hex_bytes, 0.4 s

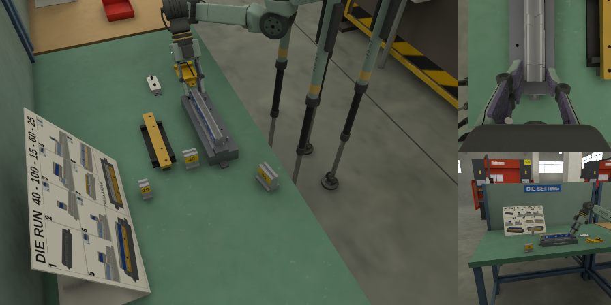R -117 738 930, 18 87 -46, -93 0 -36, 37. Base. Camera 824, 0 75 66, 100 0 0

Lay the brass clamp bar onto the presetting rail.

8B387369D8047838038D7800800800
